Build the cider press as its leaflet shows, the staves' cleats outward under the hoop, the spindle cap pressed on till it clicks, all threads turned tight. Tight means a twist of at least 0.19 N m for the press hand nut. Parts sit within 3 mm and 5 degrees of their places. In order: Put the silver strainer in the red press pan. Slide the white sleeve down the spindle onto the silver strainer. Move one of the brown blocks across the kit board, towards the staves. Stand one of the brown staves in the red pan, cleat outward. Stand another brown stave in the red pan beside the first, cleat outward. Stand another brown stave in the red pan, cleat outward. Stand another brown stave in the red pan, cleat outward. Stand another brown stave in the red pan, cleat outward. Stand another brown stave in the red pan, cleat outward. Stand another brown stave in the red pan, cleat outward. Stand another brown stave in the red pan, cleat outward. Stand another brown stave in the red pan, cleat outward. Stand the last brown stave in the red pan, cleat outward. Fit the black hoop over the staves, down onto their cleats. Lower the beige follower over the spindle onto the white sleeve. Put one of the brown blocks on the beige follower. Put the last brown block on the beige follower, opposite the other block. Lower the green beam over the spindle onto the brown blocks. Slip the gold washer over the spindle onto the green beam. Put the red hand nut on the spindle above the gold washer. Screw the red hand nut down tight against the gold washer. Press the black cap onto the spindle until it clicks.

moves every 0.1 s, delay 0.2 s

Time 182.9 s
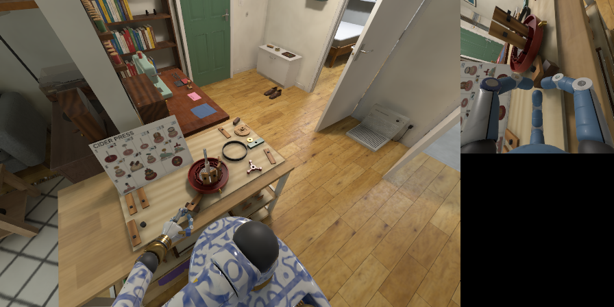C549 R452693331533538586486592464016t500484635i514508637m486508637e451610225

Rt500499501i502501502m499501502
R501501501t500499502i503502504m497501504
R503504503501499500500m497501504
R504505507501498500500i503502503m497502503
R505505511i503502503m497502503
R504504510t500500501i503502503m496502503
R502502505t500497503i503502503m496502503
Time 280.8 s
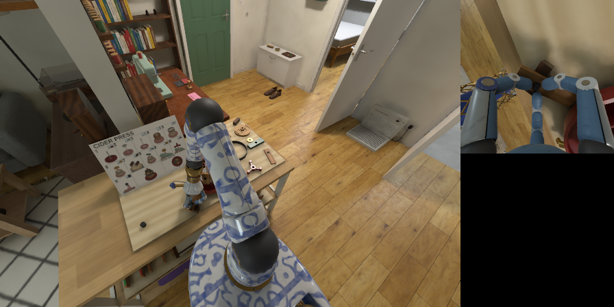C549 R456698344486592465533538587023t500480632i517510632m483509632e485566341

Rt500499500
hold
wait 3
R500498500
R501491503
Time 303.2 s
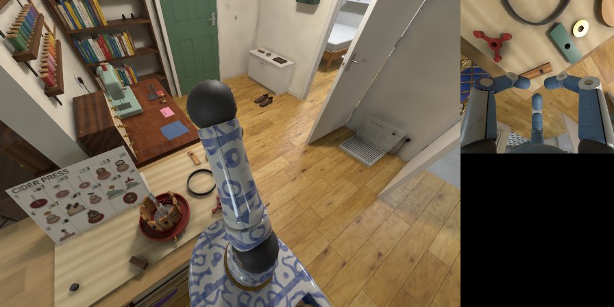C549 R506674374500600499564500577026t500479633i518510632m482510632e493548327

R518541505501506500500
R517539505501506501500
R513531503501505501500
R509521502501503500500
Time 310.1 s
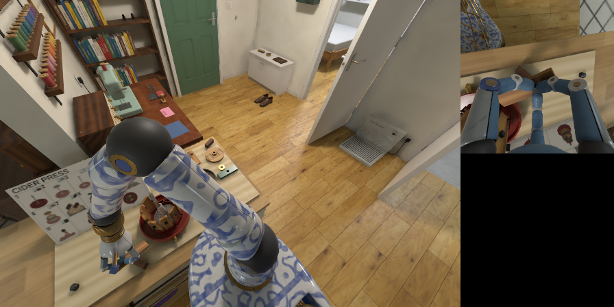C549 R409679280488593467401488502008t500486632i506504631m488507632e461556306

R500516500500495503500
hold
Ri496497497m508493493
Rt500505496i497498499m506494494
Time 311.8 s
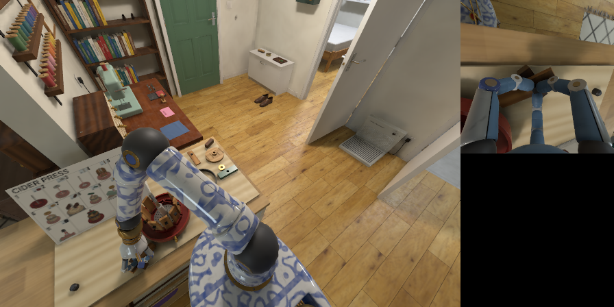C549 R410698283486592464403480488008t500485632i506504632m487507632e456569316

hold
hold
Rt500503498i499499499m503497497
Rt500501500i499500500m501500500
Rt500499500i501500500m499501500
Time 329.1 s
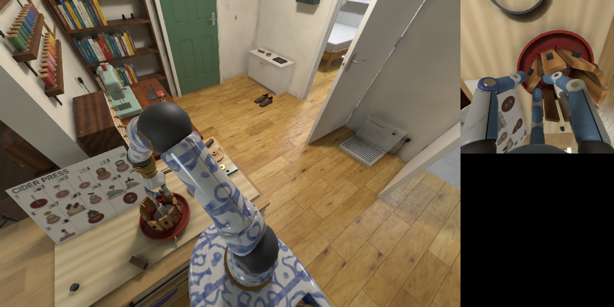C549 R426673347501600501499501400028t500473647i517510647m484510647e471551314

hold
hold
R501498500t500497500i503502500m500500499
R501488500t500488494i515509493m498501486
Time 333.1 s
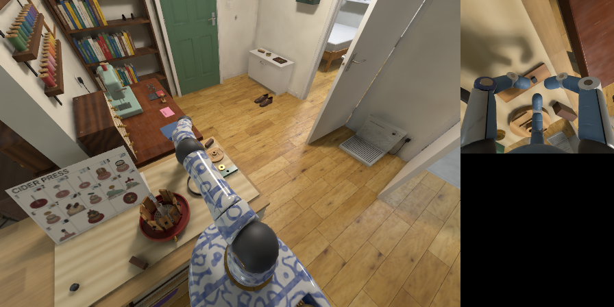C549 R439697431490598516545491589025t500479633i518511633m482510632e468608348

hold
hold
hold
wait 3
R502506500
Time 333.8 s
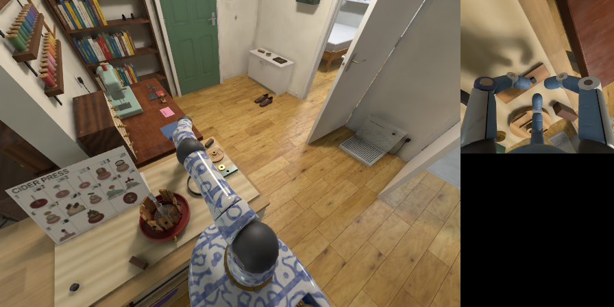C549 R439697431490598516545490589025t500479633i518511633m482510632e468608348

R503513501500499500500
R504518501
R504519500500498501500
R503517500
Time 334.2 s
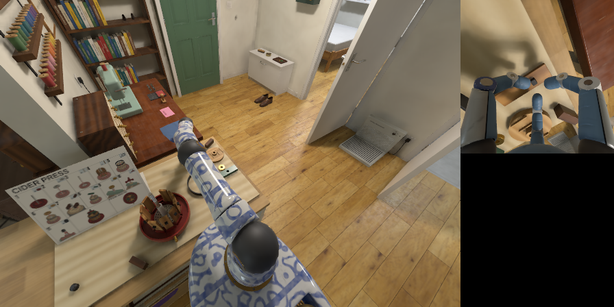C549 R440701431490598516544490589025t500479633i518511633m482510632e469611349

R501513500
R500506500
R500503500
hold
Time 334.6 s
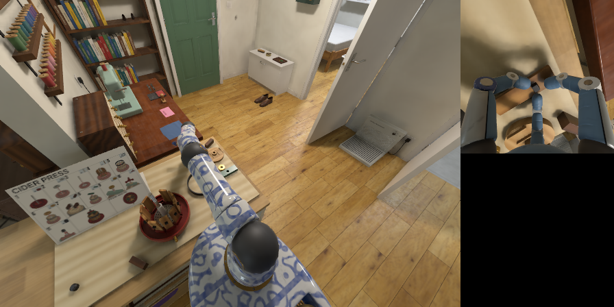C549 R441706432489598515543491590025t500480632i518511633m483510632e470615350

Rm499500501
Rt500502501i498498500m501499501
Rt500504501i496497500m503498501
Rt500504501
Rt500504501i496498500m503498501
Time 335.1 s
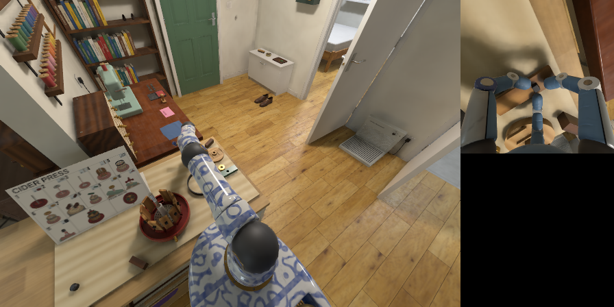C549 R441706432489598515543491590021t500482632i516509633m484510632e470615350

Rt500501501i496498500m503498501
Rt500498500i496498500m503498500
Ri496498500m504497500
Ri496498500
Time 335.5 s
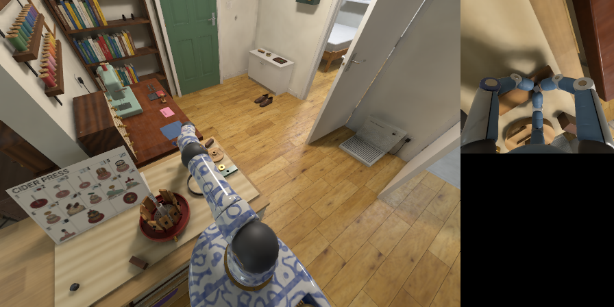C549 R441706432489598515543491590014t500485632i512507633m487508632e470615350

Ri496497500m499500501
Ri499500499m500500501
Rt500503499i496498496m504498498
Rt500506497i492496493m508496495
R500500499t500508496i490494492m510494493
R500491499
R499479499500499500500t500505497i492495494m508494494
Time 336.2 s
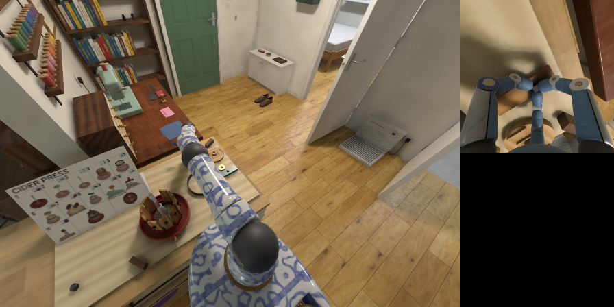C549 R441707432489598515543491590009t500484631i508505632m490506632e470615350

R493470495500497499500t500504498i494497496m506495496
R486466489499493499500i496497497
R476462481497488499500t500506497m506494495
R469459475496484499500i497498498
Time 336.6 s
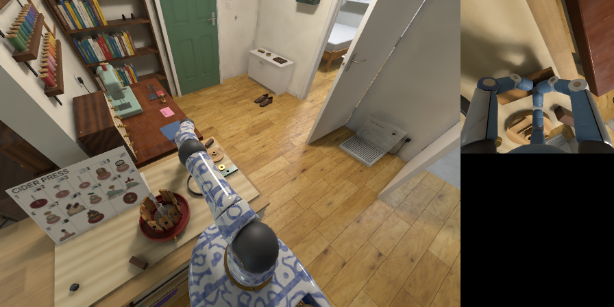C549 R440699431489598515541491591008t500483632i506504631m491507632e468608348

R466456471496482498500t500507496i496497497m506493494e485478484
R464456469496481499500t500507495i495497496m507492493
R464458465495480499500i494497496
R466462461495480500500t500508495
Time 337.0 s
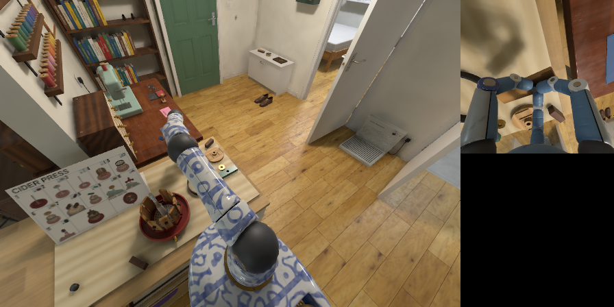C549 R426680419488599508518494598007t500484632i506504631m491507632e462595340

R469467455495479501500i495497497m508491493
R472473449495479501500
R475480444496479501500
R478487440496479501500t500508494m507490492
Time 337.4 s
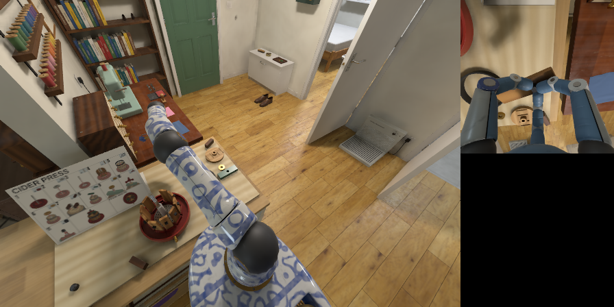C549 R413665402486599498488500599007t500484632i506504631m491507632e458583331

R482493438496480502500
R485497437495481503500e496474469
R486499437495481503500
R486499437496481503500
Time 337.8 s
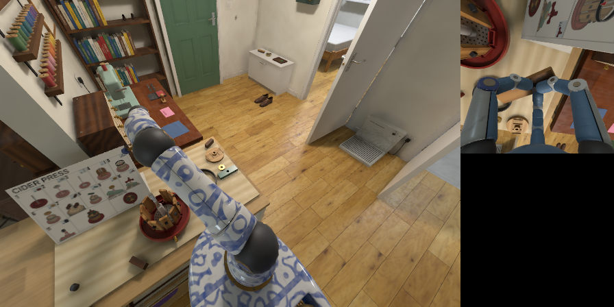C549 R405661380485598490463504593007t500483632i506504631m491507632e456573321

R487500437496481503500i496498498m507490491
R487500436496481504500
R487500437496482505500
R486499437496482505500
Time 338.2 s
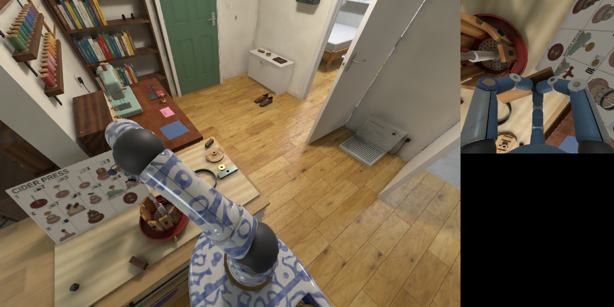C549 R399661353484597481439506579007t500483632i506503631m491507632e456564309

R487499437497482505500
R487500437497482506500t500509493i497498499m507489491e501491480
R487500438496482507500e500494482
R487500437496482507500
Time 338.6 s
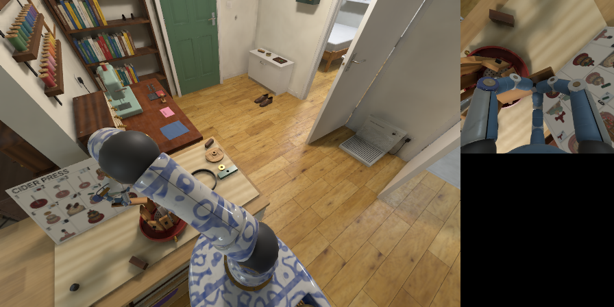C549 R392661323483594472418503557007t500483632i506503631m491506632e457557299

R491504440497482507500
R497510445497482508500
R507519454496481509500t500509494i498499499m507488491
R517528464496481510500
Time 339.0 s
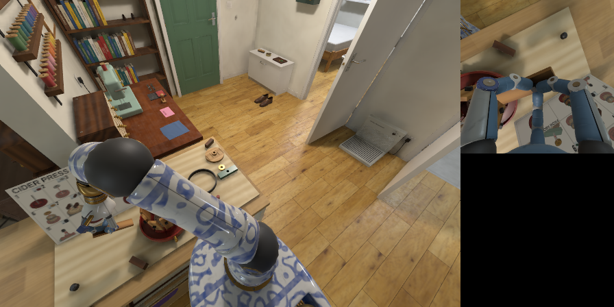C549 R388662297482591463406496534007t500483632i506503631m491506632e457555293

R528538476496482510500
R535545485497483510500
R536545491497485509500e495518531
R533542495498487508500
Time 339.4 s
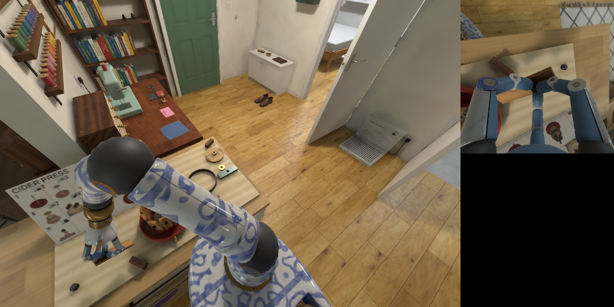C549 R396675283481586453402483508007t500483632i506504631m491506632e456558301

R524533499499491505500
R515526503499495503500t500509493i499499500
R508521506
R504517507
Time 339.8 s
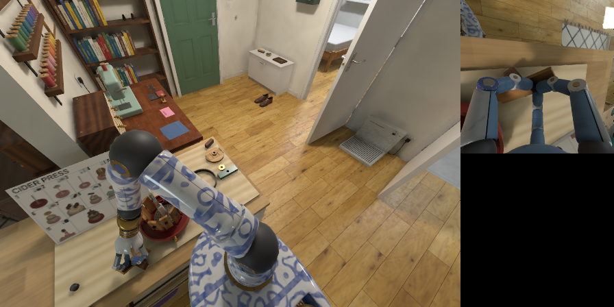C549 R408692280481583448404473493007t500483632i506504632m491506632e454567312

R502511505
hold
hold
Ri496498498m506489492
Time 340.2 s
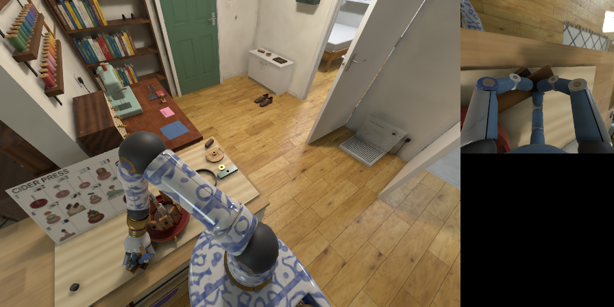C549 R410697282481583447404473492009t500483631i508504633m491506631e454571315

R500500500t500507495i497499498m505492494
Rt500502498i499500499m502497498
Rt500499500i501500500m499500500
Rt500498500i501501500m499501500
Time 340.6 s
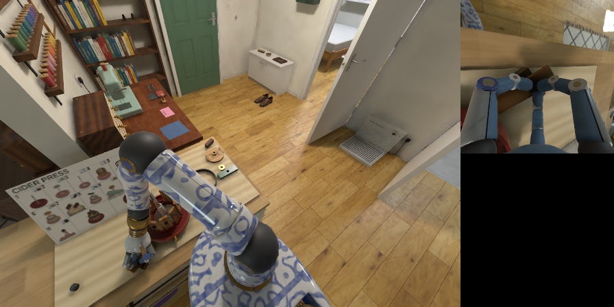C549 R410698283481583448404473492009t500483631i508504633m491506631e453571315

Rt500498500i502501500m498501500
Rt500497500i503501500m498501500
Rt500495500i506504500m494503500
Rt500492501i512507500m490505501
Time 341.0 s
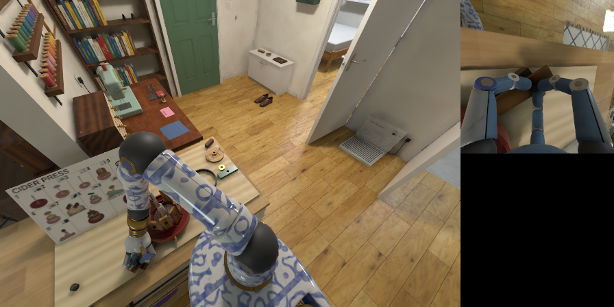C549 R410698283481583448404473492013t500480631i510505633m489507631e453571315

Rt500495501
Rm494503501
Rt500501501
hold
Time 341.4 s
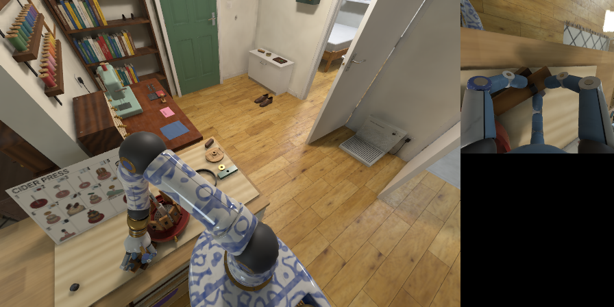C549 R410698283481583448404473492033t500474632i521512633m480512632e453571315

hold
hold
hold
R500499500
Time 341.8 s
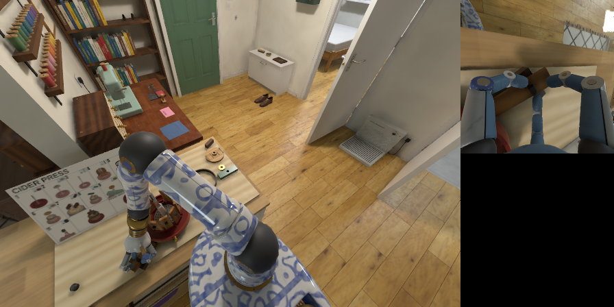C549 R410698283481583448404473492033t500475633i522512633m479512632e453571315

R500498500
R501491503
R502485506501499500500
R502484505505497500500
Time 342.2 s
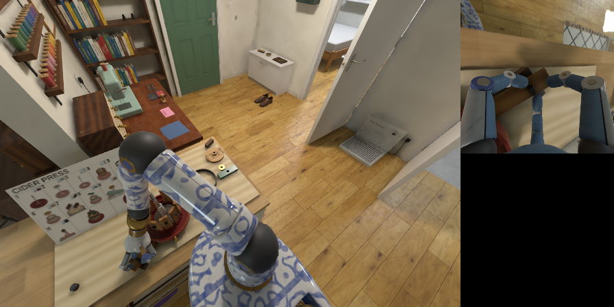C549 R410696283481583448404473492034t500475633i522512633m479512632e454569315

R500488500510495499500
R498491494516492498500
R497493491522488497500
R496493489526486496500
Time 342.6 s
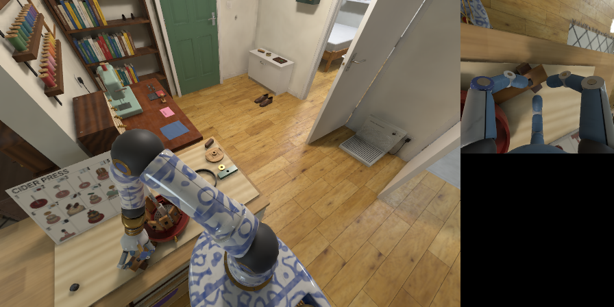C549 R410691284484588455405474484034t500475633i522512633m479512632e455564310

R495492488528484494500
R494493488529483492500
R494495488529483491500
R495497489528483489500e501523418
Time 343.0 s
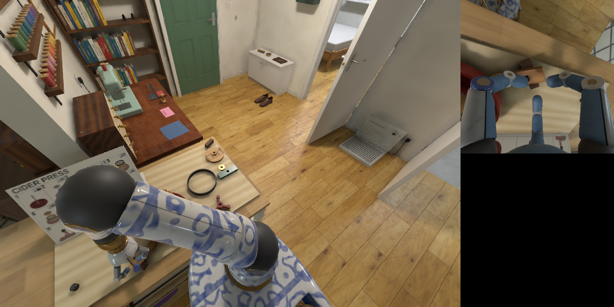C549 R409689281497599487410491458034t500475633i522512633m479512632e453558282

R496499489527483488500e502532426
R495502489527484486500
R495504490527484485500
R496507490526485483500
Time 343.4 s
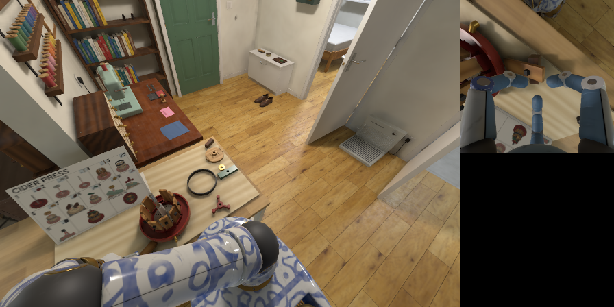C549 R407687278513595530426529439034t500475633i522512633m479512632e453569244

R496509490525486482500
R496511491524487480500
R497512492523487479500
R497512492522489479500
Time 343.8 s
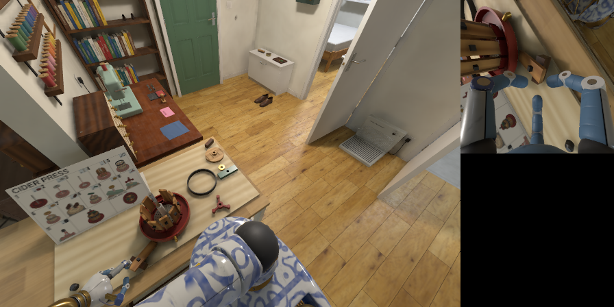C549 R405689275525573564452567443034t500475633i522512633m479512632e451591229

R498511493520491480500
R499509495516494483500
R500506497511496488500
R500504499506498494500
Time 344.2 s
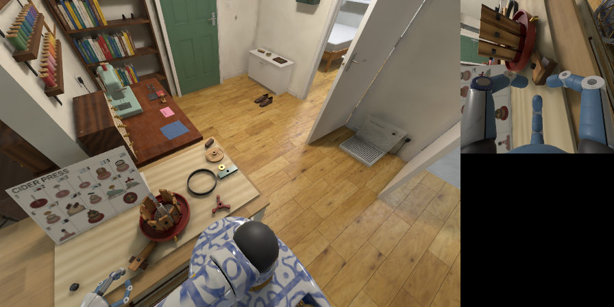C549 R404692272531547582478588458034t500475633i522512633m479512632e449610228

hold
hold
hold
Rt500507500i496498501m503498501
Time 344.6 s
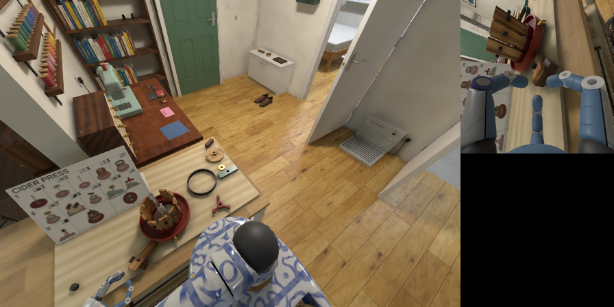C549 R404693272532538586486592464034t500475633i522512633m479512632e448621229

hold
Rt500507500m503498501
Rt500504500i496498501m503498501
Rm503498501
Rt500501501i496498501m503498501
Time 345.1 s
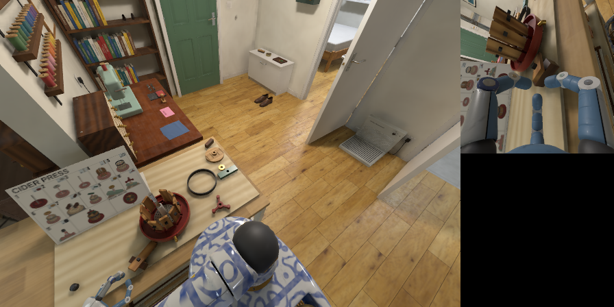C549 R404693272532538586486592464025t500482633i519510634m481511634e448621229

Ri496498501m503498501
Rt500500501m503498501
Rt500500501i499500501m502499501
Rt500500501i501500502m501500502
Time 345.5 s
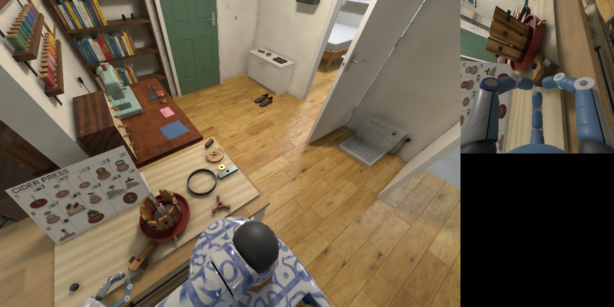C549 R404693272532538586486592464017t500484634i514508636m485508635e448621229

Rt500500501i501501502m500500502
Ri501501502m499501502
R501500501t500499502i502502504m497501504
R504503504501501499500i503501504m497502504
R507506508501502498500i503501503m497502503
R508507512t500500501i504502503m497502503
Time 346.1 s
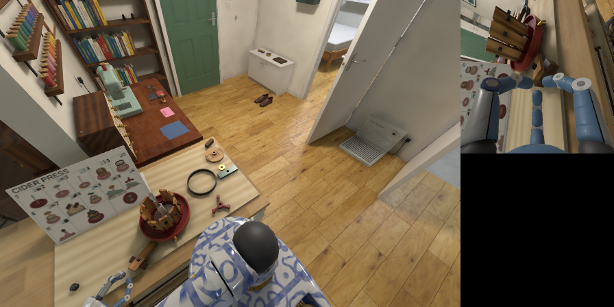C549 R405694272533538586486593465021t500483636i517510641m484509640e448621229

R507506513i503502503m497502503
R504503508t500498502i503502503m497502503
Rt500495506i503502503m497502503
R500500500t500494507m497502503
